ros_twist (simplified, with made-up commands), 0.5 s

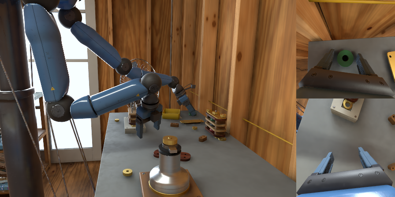R 428 -129 922, 1 39 -92, 86 46 20, 78. L 765 282 879, 55 -15 -82, -27 -96 0, 70. Base. Camera 312 -972 1227, 13 97 -20, 99 -14 0

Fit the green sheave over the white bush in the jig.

right_twist: {linear: {x: 0.000, y: 0.000, z: 0.000}, angular: {x: 0.00, y: 0.00, z: 0.00}}
right_gripper: {position: 0.078}
left_twist: {linear: {x: 0.000, y: 0.001, z: -0.001}, angular: {x: -0.01, y: -0.01, z: 0.00}}
left_gripper: {position: 0.036}
cmd_vel: {linear: {x: 0.000, y: 0.000}, angular: {z: 0.000}}
